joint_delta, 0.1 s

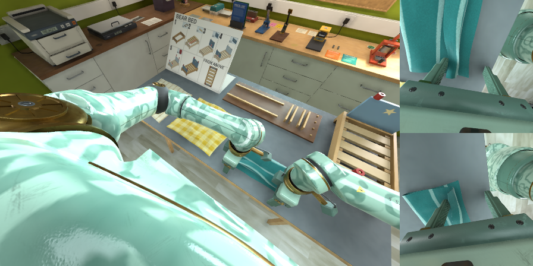R joints 73 32 -100 116 -144 96 150, 337 -105 22, -1 0 -100, -100 1 1, 75. L joints 59 26 -85 112 94 -113 30, 342 73 18, 0 1 -100, -100 0 0, 75. Torso joints 418. Base. Head 37 56. Camera 98 43 543, 44 34 -83, 60 -80 0

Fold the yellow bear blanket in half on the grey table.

R498502498515493505510500 L499502494514499497515500 B500500500
